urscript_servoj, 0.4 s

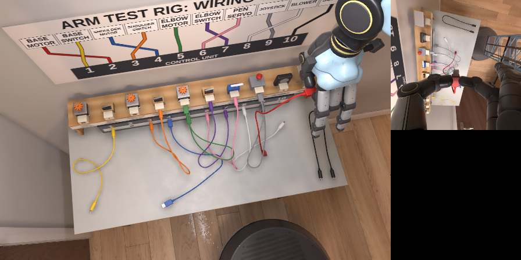R joints 51 27 60 117 -26 57 -157, 583 -13 464, -9 3 -100, -100 -1 9, 10, tips 0 -18 157, 30 95 176, 0 15 159, -30 95 176. Torso joints 764. Base. Camera 362 338 1157, 28 -8 -96, -27 -96 0
servoj([0.8847, 0.4732, 1.0460, 2.0374, -0.4456, 0.9907, -2.7480])
rq_move(238)
set_thumb([0.000, -0.018, 0.157])
set_index([0.030, 0.095, 0.176])
set_middle([0.000, 0.015, 0.159])
set_ring([-0.030, 0.095, 0.176])
set_torso([0.764])
set_base([0.000, 0.000, 0.0000])

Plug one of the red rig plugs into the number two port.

servoj([0.9446, 0.4070, 1.1086, 1.9859, -0.3679, 1.0814, -2.8015])
rq_move(255)
set_thumb([0.000, -0.005, 0.150])
set_middle([0.000, -0.004, 0.148])
set_base([0.000, 0.000, -0.0005])
